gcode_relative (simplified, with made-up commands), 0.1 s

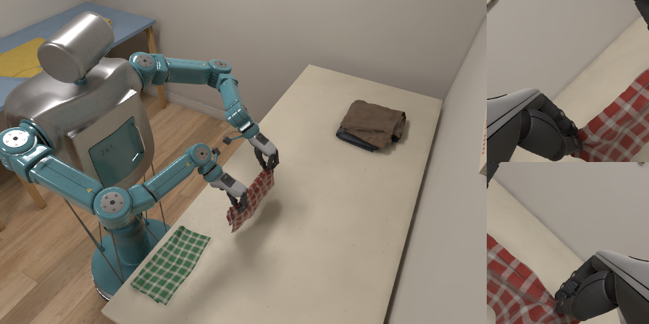R 567 68 947, 17 0 -99, 99 -1 17, 0, tips 12 39 125, 22 49 125, 5 51 125. L 568 270 947, 17 -1 -99, -99 1 -17, 0, tips 16 -36 125, 22 -50 126, 7 -49 125. Base. Camera 927 -536 1852, -35 61 -71, 87 50 0

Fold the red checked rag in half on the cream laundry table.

T1 G91 G1 X2.3 Y-0.4 Z-3.0 A-0.3 B-0.4 C0.0 S0.5
T2 G91 G1 X2.2 Y-0.3 Z-3.0
